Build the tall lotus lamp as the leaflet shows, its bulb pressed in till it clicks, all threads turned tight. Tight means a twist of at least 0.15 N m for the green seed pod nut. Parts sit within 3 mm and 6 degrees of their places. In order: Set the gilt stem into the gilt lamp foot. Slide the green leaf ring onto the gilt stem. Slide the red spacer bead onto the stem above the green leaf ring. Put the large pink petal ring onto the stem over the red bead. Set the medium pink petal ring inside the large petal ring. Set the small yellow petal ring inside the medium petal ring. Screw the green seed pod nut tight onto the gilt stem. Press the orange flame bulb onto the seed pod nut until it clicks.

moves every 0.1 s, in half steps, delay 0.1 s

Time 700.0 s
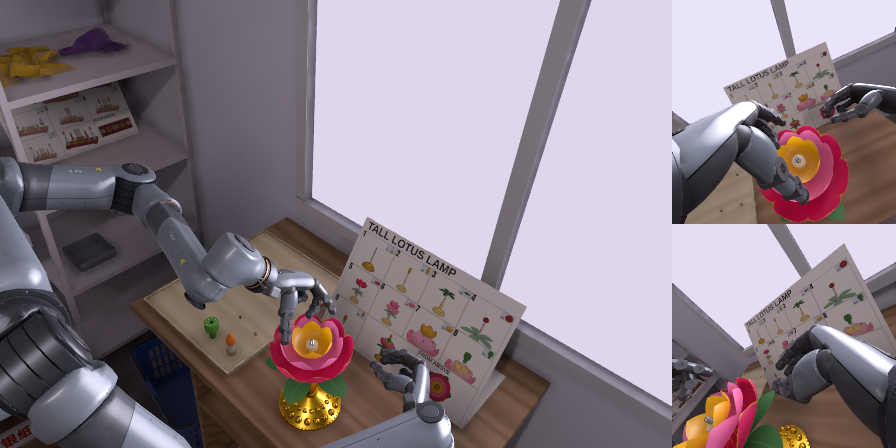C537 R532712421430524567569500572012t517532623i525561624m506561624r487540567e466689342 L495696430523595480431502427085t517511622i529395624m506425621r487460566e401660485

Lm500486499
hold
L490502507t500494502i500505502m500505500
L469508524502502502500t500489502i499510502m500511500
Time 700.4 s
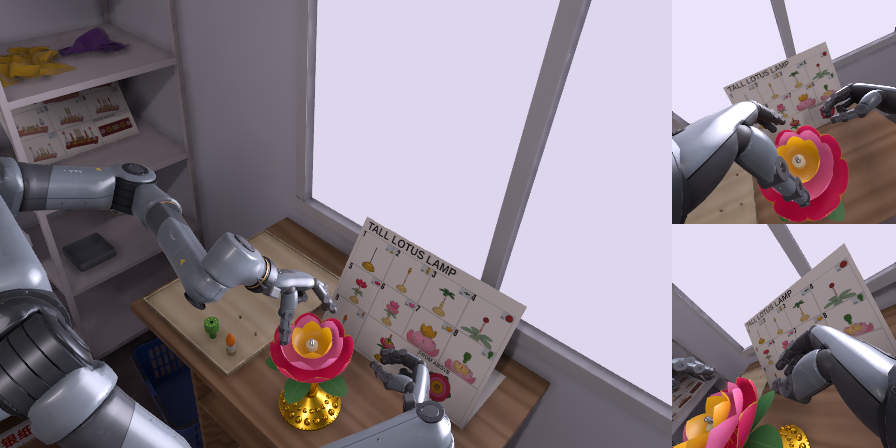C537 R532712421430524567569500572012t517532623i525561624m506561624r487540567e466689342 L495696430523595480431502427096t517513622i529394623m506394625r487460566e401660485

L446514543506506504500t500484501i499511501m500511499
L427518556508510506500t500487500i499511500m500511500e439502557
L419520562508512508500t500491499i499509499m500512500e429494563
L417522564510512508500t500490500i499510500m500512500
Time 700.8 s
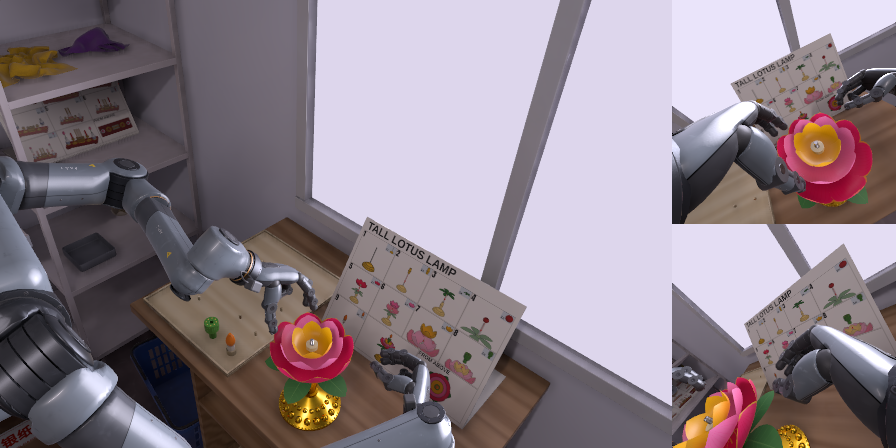C537 R532712421430524567569500572012t517532623i525561624m506561624r487540567e466689342 L484699438520597483428502430074t517497624i528406625m506406624r487460566e392661493

L417524562511512511500t500491500i499511500m500511500
L419524560511514511500t500493500i500501500m500499500
L419526562511514511500t500499500i500500499m500501500e414480542
L417530562511514513500t500498500i500503500m500503500e412474538
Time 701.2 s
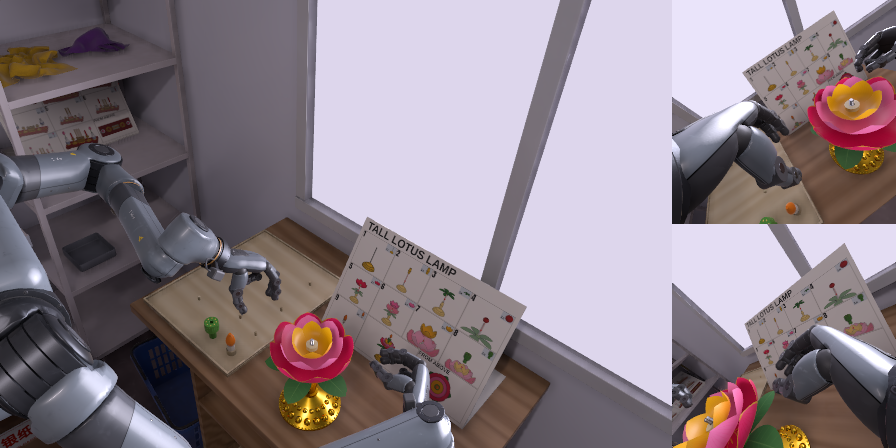C537 R532712421430524567569500572012t517532623i525561624m506561624r487540567e466689342 L466704452512599489422503438053t517487624i527418625m506418625r487460566e374660505

L417532562509512512500i500504500m500504500e410476530
L419538560509512510500t500499500i500502500m500501500e407480521
L425544556510512508500t500499500i500501500m500501500e411480514
L429554551508510508500t500495500i500502500m500503500r500500499e420484506
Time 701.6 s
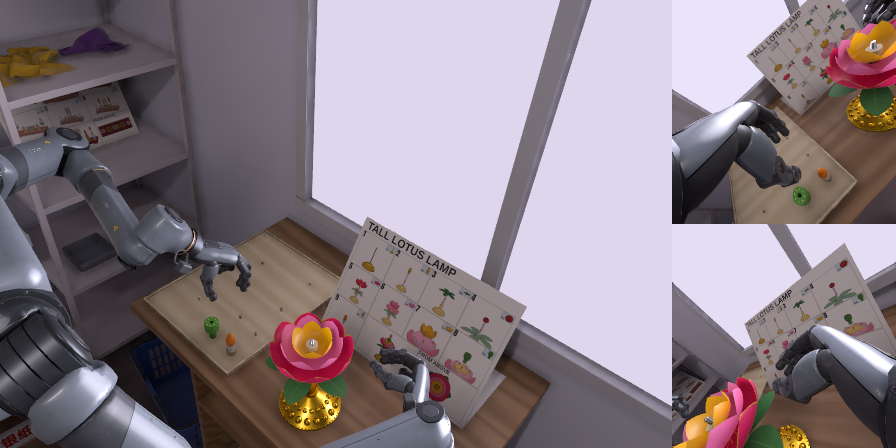C537 R532712421430524567569500572012t517532623i525561624m506561624r487540567e466689342 L447711466503600496416501446050t517486624i527419625m506420625r487460566e354655512

L442558541506506506500t499500500i500501500m500501500r500500501e436492501
L465556522i500501500
L484544509t500502500r500500501
Lt500501500
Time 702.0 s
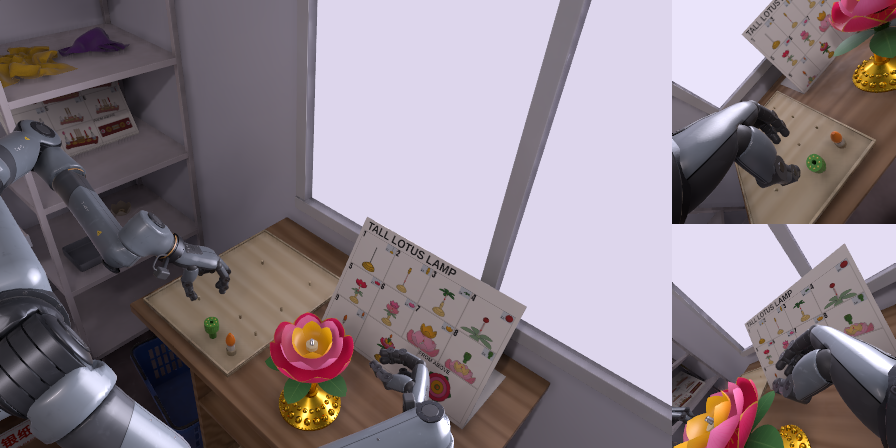C537 R532712421430524567569500572012t517532623i525561624m506561624r487540567e466689342 L435723474499600500413499450047t517484624i527420625m506421625r487460567e340654512

hold
hold
L500500500
L502510498
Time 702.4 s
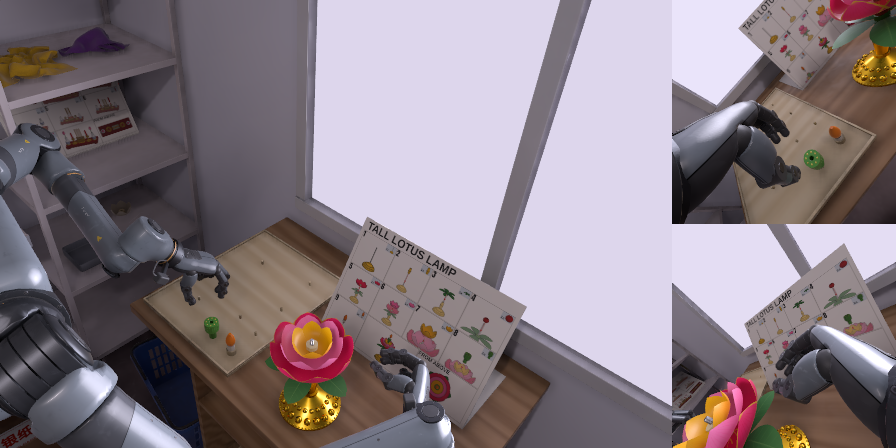C537 R532712421430524567569500572012t517532623i525561624m506561624r487540567e466689342 L434725474499600500413499450048t517485624i527421625m506421625r487460567e340655512

L504528494
L504546492
L504562492
L504566492
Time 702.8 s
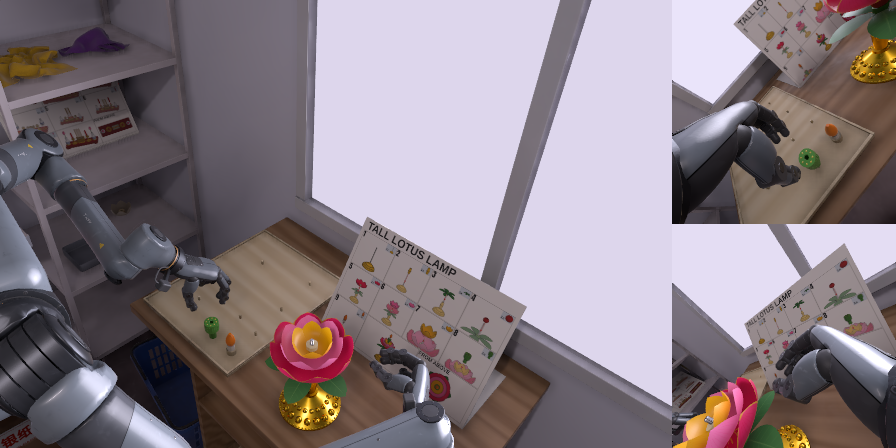C537 R532712421430524567569500572012t517532623i525561624m506561624r487540567e466689342 L435731473499600500413499450048t517485624i527421625m506421625r487460567e341659511

L504560494e513530489
L502548496e510522491
L500536498e504516494
L500522498
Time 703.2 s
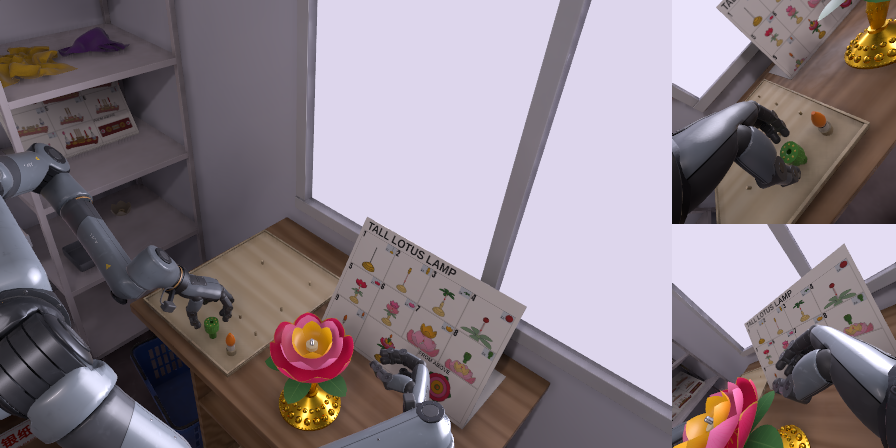C537 R532712421430524567570500572012t517532623i525561624m506561624r487540567e466689342 L436744472499600500413499450048t517485624i527421625m506421625r487460567e344666508

L502508498
L500502500
hold
Lt500495500i500505500m500505500
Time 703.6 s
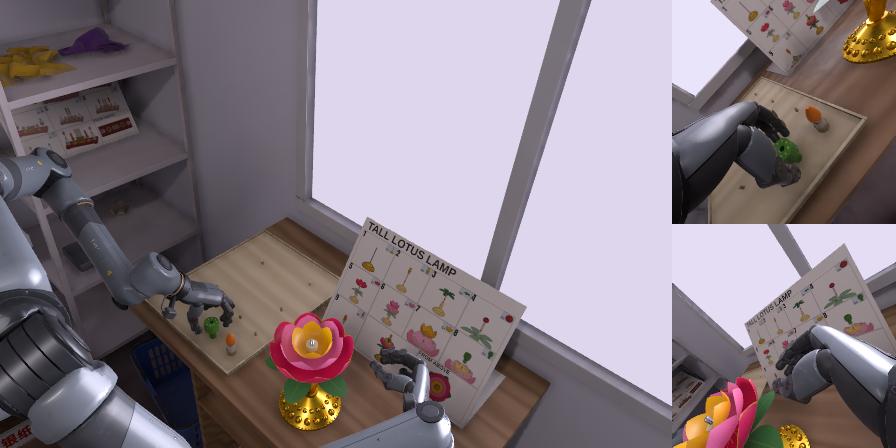C537 R532712421430524567569500572012t517532623i525561624m506561624r487540567e466689342 L436747472499600500413499450048t517485624i527421625m506421625r487460567e344668508

hold
Li500505500m500505500
Lt500496500i500505500m500505500
Lt500496500i500505500m500505500
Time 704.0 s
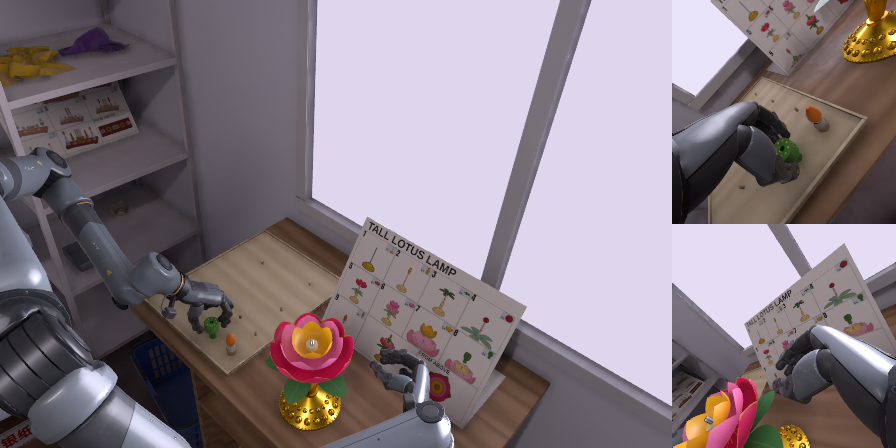C537 R532712421430524567569500572012t517532623i525561624m506561624r487540567e466689342 L436747472499600500413499450038t517481624i526426625m506426625r487460567e344667508

Lt500496500i500505500m500505500
Lt500496500i500505500m500505500
Lt500496500i500505500m500505500
Lt500501500i500499500m500505500
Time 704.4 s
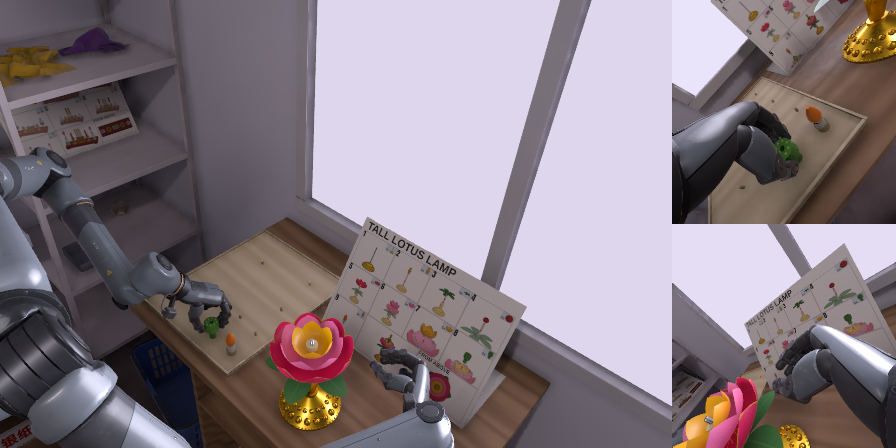C537 R532712421430524567569500572012t517532623i525561624m506561624r487540567e466689342 L436747472499600500413499450029t517477624i526431625m506432625r487460567e344667508

Lt500497499i500502499m500501499
Lt501490498i500504499m500503498r500500498
Lt501484496i499507498m500505497r500500497
L500498500t501488497i500506499m500505498
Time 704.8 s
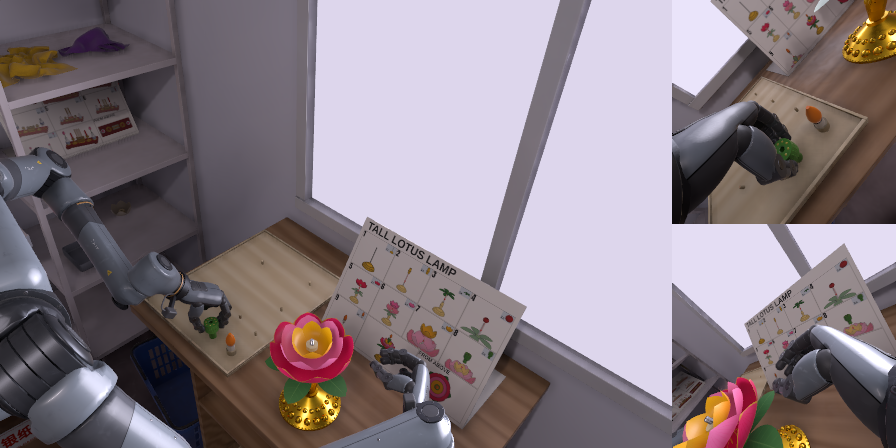C537 R532712421430524567569500572012t517532623i525561624m506561624r487540567e466689342 L436747472499600500413499450027t517476623i525432624m506433624r487460566e344667508

L500492500r500500497
L500486500t501489498r500500497
L500480500t501488498i499507499r500500497
L500468500r500500497
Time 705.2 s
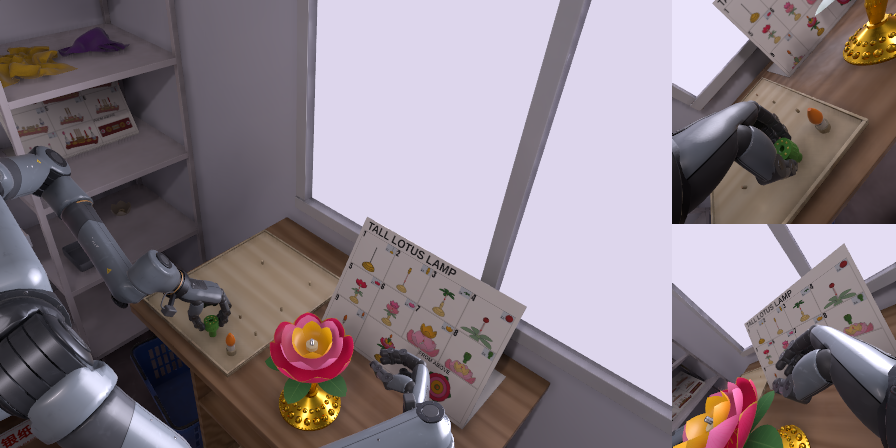C537 R532712421430524567569500572012t517532623i525561624m506561624r487540567e466689342 L436745472499600500413499450027t517476623i525432625m506433624r487460562e344667508

L500456500m500506498r500500497
L500446500t502487497
L500442500r500499498e497468512
L500452500r500499498e500472510
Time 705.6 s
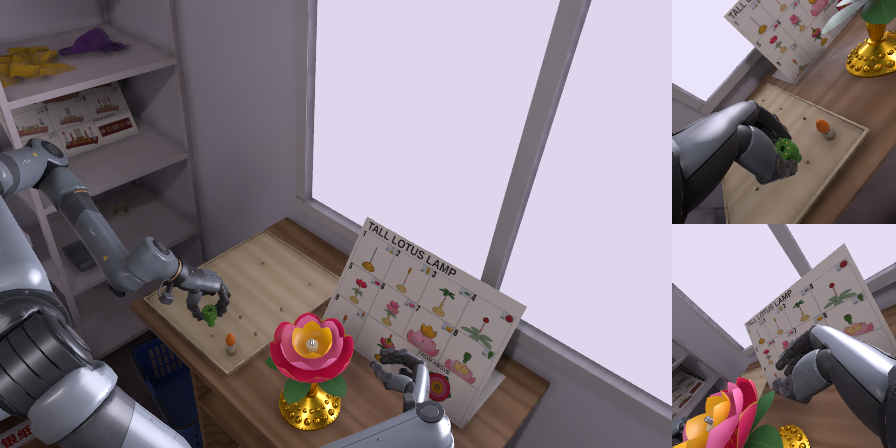C537 R532712421430524567569500572012t517532623i525561624m506561624r487540567e466689342 L436735472499600500413499450026t516476623i525432625m506433624r487460559e343663509

L500476498t502486497i499507498
L500494500r500499499
hold
Lt502485497i499508498m500507498r500499499
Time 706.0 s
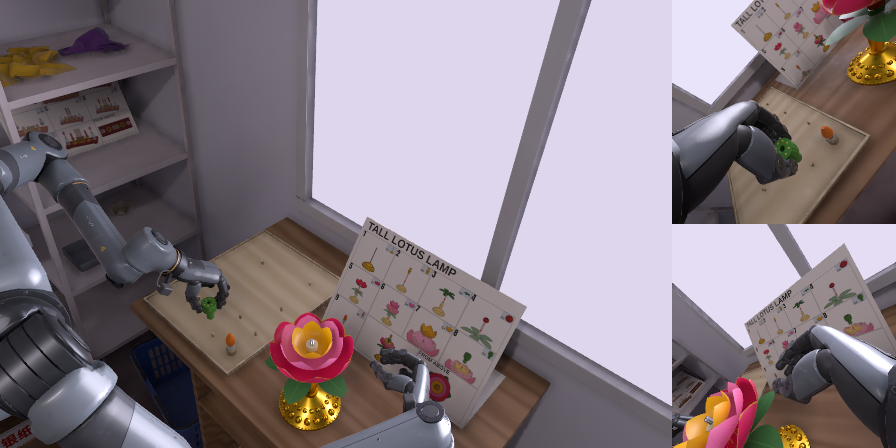C537 R532712421430524567569500572012t517532623i525561624m506561624r487540567e466689342 L436730472499600500413499450026t517476623i525432625m506433624r487458557e343659511

L502488498t502485496
L508464492
L521442485
L539428472e548482506
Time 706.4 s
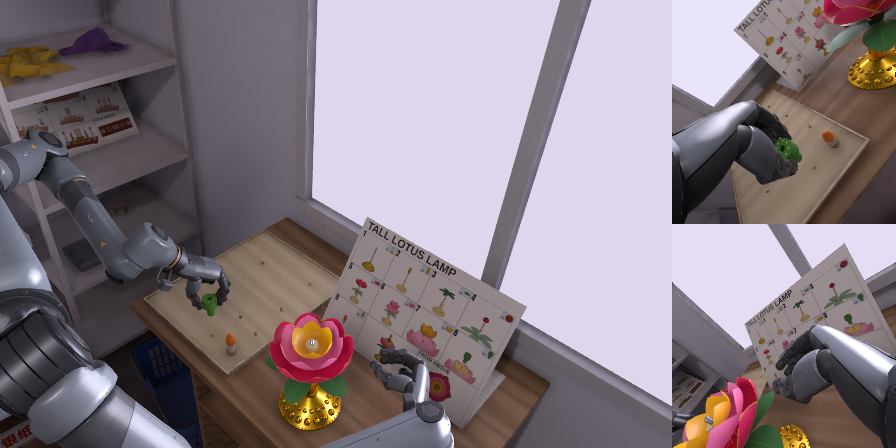C537 R532712421430524567569500572012t517532623i525561624m506561624r487540567e466689342 L438725471499600500413499450026t517475623i525432625m506433624r486458556e344658511

L556428459498500500500e572486502
L569432449e586494494
L573440448e593498487
L575444446498500500500e595498479
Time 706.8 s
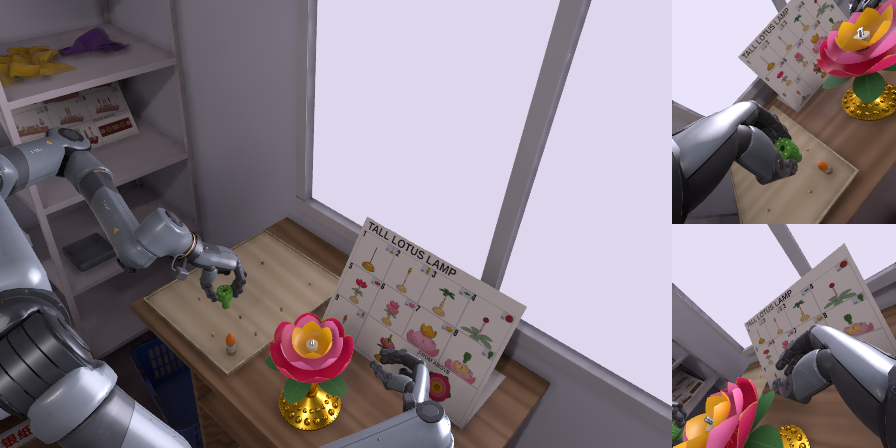C537 R532712421430524567570500572012t517532623i525561624m506561624r487540567e466689342 L450710462499600499413499450026t517475623i525432625m506433624r486458556e358656511

L575450446e593494473
L577452444e594490465
L577456444498500498500e590488458
L579460442e584486454
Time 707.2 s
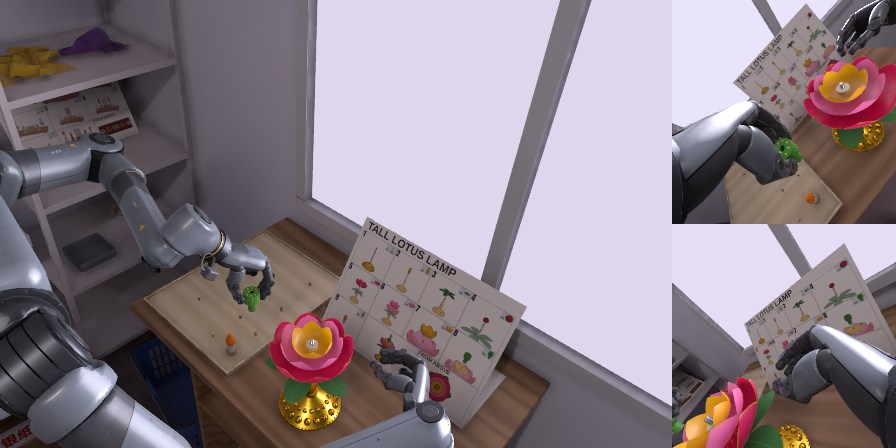C537 R532712421430524568570500572012t517532623i525561624m506561624r487540567e466689342 L467699450499600498413498450026t517475623i525432625m506433624r486458556e379654505

L581462442e583484446
L583466440e579482440
L579476442498500498500e571484437
L575486446e561488437
